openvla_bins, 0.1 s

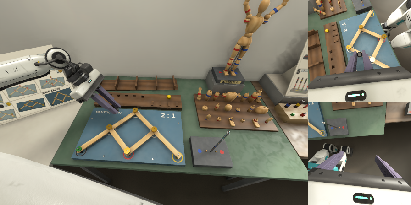R 387 148 221, 0 65 76, 96 21 -18, 128. L -165 26 551, 53 63 57, -22 75 -62, 21. Base. Head 16 50. Camera 564, 0 -65 -76

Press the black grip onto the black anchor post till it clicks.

128 128 128 128 128 128 255 115 139 119 128 126 127 0 128 128 128 128 128
